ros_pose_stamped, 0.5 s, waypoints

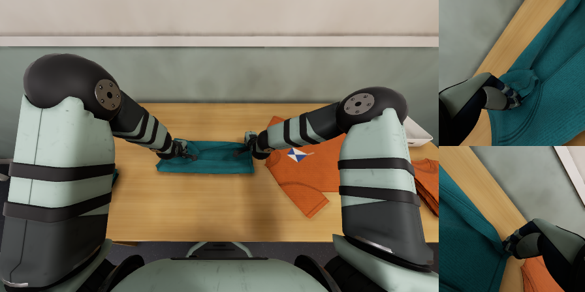R 577 -133 26, 28 0 -96, 96 0 28, 0, tips 11 35 103, 18 38 104, 3 41 106, -11 38 102. L 511 158 22, 0 0 -100, -100 1 0, 0, tips 10 -33 105, 16 -40 105, 2 -43 106, -11 -38 102. Base. Head 0 52. Camera 130 0 584, 61 0 -79, 0 -100 0
right_pose: {position: {x: 0.5766, y: -0.1328, z: 0.0258}, orientation: {x: 0.701, y: 0.700, z: 0.099, w: 0.098}}
right_gripper: {position: 0.0000}
right_thumb: {thumb_x: 0.0106, thumb_y: 0.0351, thumb_z: 0.1035}
right_index: {index_x: 0.0179, index_y: 0.0382, index_z: 0.1041}
right_middle: {middle_x: 0.0027, middle_y: 0.0415, middle_z: 0.1057}
right_ring: {ring_x: -0.0108, ring_y: 0.0384, ring_z: 0.1017}
left_pose: {position: {x: 0.5110, y: 0.1584, z: 0.0218}, orientation: {x: 0.703, y: -0.711, z: -0.002, w: 0.002}}
left_gripper: {position: 0.0000}
left_thumb: {thumb_x: 0.0097, thumb_y: -0.0334, thumb_z: 0.1054}
left_index: {index_x: 0.0161, index_y: -0.0403, index_z: 0.1047}
left_middle: {middle_x: 0.0020, middle_y: -0.0432, middle_z: 0.1063}
left_ring: {ring_x: -0.0105, ring_y: -0.0381, ring_z: 0.1020}
base: {forward: 0.0000, left: 0.0000, turn_left: 0.000}
head: {pan: 0.000, tilt: 0.908}

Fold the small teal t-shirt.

right_pose: {position: {x: 0.5766, y: -0.1327, z: 0.0255}, orientation: {x: 0.701, y: 0.700, z: 0.099, w: 0.098}}
right_thumb: {thumb_x: 0.0201, thumb_y: 0.0733, thumb_z: 0.0759}
right_index: {index_x: 0.0139, index_y: 0.0143, index_z: 0.0879}
right_middle: {middle_x: 0.0052, middle_y: 0.0262, middle_z: 0.0965}
right_ring: {ring_x: -0.0108, ring_y: 0.0388, ring_z: 0.1017}
left_pose: {position: {x: 0.4898, y: 0.1633, z: 0.0242}, orientation: {x: 0.703, y: -0.711, z: 0.001, w: -0.001}}
left_gripper: {position: 0.0001}
left_thumb: {thumb_x: 0.0147, thumb_y: -0.0564, thumb_z: 0.0974}
left_index: {index_x: 0.0167, index_y: -0.0310, index_z: 0.1014}
left_middle: {middle_x: 0.0036, middle_y: -0.0351, middle_z: 0.1023}
left_ring: {ring_x: -0.0104, ring_y: -0.0388, ring_z: 0.1021}
base: {forward: -0.0001, left: 0.0000, turn_left: 0.000}
